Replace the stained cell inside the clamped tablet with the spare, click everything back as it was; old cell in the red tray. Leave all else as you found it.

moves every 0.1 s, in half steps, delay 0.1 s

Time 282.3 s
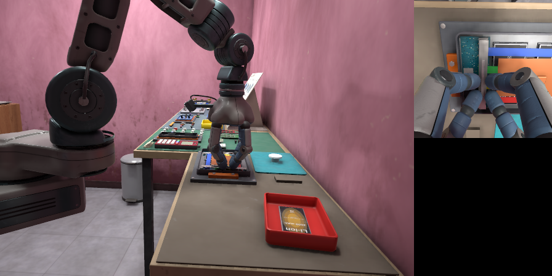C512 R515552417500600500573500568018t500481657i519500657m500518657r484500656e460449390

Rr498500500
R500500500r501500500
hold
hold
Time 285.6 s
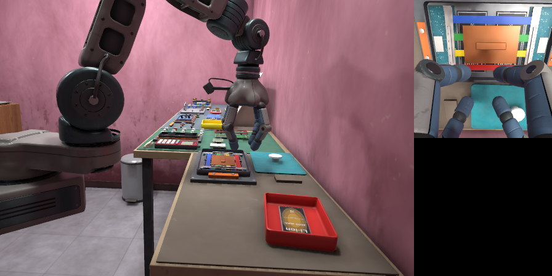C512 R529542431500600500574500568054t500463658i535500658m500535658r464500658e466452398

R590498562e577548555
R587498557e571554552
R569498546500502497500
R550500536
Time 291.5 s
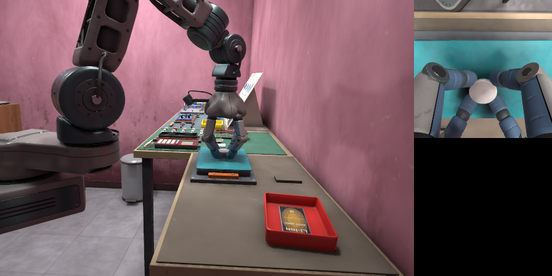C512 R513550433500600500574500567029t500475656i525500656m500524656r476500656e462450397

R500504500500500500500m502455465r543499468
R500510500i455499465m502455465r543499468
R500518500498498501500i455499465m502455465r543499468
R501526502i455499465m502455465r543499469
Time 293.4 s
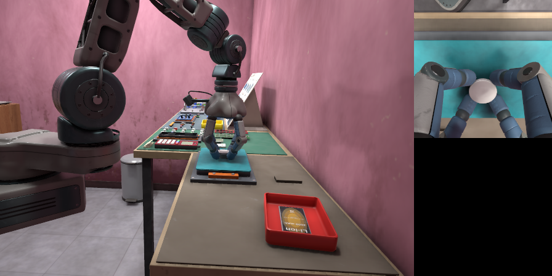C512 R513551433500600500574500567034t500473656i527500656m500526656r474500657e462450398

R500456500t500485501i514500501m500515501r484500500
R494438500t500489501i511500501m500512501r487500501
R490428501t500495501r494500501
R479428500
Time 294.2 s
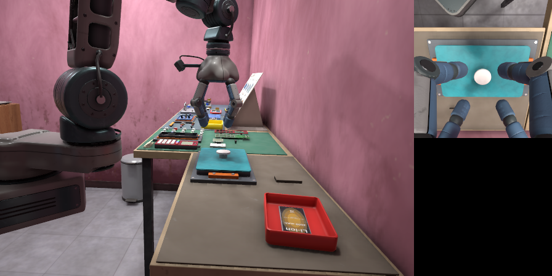C512 R506527434501600500574499567064t500458658i541500657m500541657r459500658e450447391

R463466503
R481482503
hold
hold
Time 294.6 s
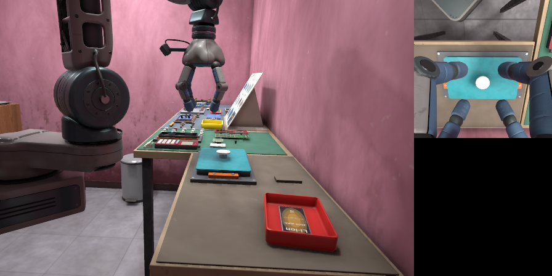C512 R498519434501600500574500567064t500458658i541500657m500541657r459500658e444447387

hold
hold
hold
hold
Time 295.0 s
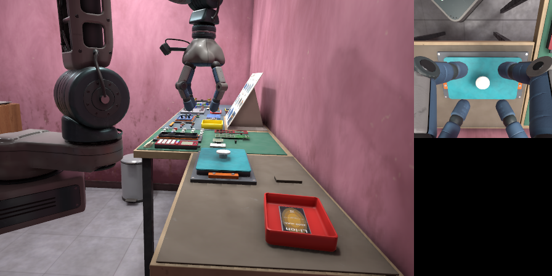C512 R498519434500600500574500567064t500458658i541500657m500541657r459500658e444447388

hold
hold
hold
hold
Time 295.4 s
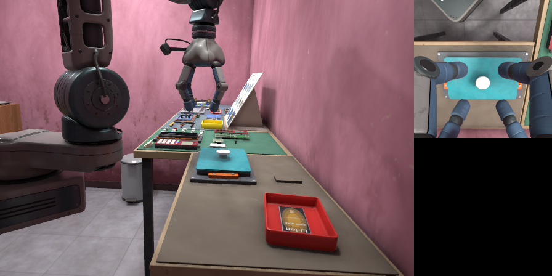C512 R498519434500600500574500567064t500458658i541500657m500541657r459500658e444447388

hold
hold
hold
hold
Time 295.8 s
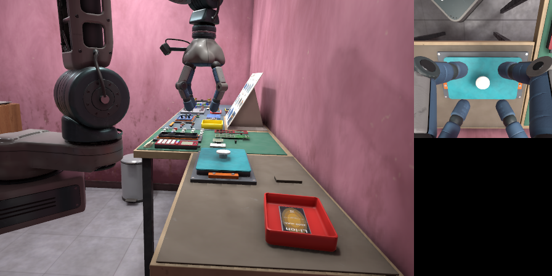C512 R498519434500600500574500567064t500458658i541500657m500541657r459500658e444447388

done
